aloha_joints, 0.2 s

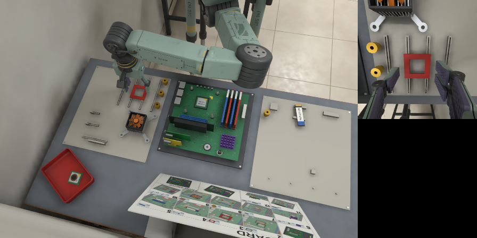R joints -29 108 75 119 67 94 -94, 549 -226 831, 0 0 -100, 0 -100 0, 66. Torso joints 498. Base. Camera 1014 102 1681, -40 -16 -90, -24 97 -7
[-0.501, 1.892, 1.301, 2.078, 1.162, 1.641, -1.638, 0.55, 0.498, 0.000, 0.000, 0.000]

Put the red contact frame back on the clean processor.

[-0.505, 1.884, 1.312, 2.085, 1.174, 1.632, -1.636, 0.55, 0.497, 0.000, 0.000, 0.000]
